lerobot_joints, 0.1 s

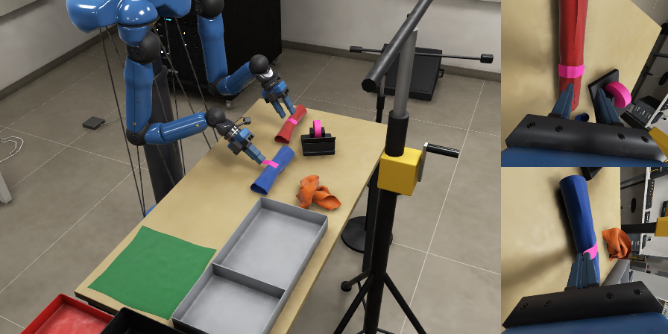R joints -18 -20 132 -16 -62 109, 466 -147 51, 79 0 -61, 61 0 79, 1. L joints -19 -5 137 -10 -101 -76, 450 130 89, 53 0 -85, 85 0 53, 40. Torso joints 655. Base. Camera 1190 -1476 1165, -40 69 -60, 89 46 -6
{"right_j1.pos": -17.9, "right_j2.pos": -19.8, "right_j3.pos": 131.5, "right_j4.pos": -15.9, "right_j5.pos": -62.0, "right_j6.pos": 108.9, "right_grip.pos": 2, "left_j1.pos": -18.8, "left_j2.pos": -5.0, "left_j3.pos": 136.9, "left_j4.pos": -10.1, "left_j5.pos": -101.4, "left_j6.pos": -75.8, "left_grip.pos": 43, "t1.pos": 655.1, "forward.pos": 0.0, "left.pos": 0.0, "turn_left.pos": 0.0}

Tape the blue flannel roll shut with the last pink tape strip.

{"right_j1.pos": -17.9, "right_j2.pos": -20.2, "right_j3.pos": 130.2, "right_j4.pos": -16.3, "right_j5.pos": -59.8, "right_j6.pos": 109.5, "right_grip.pos": 0, "left_j1.pos": -18.9, "left_j2.pos": -5.0, "left_j3.pos": 136.9, "left_j4.pos": -10.1, "left_j5.pos": -101.4, "left_j6.pos": -75.8, "left_grip.pos": 43, "t1.pos": 655.1, "forward.pos": 0.2, "left.pos": 0.0, "turn_left.pos": 0.0}
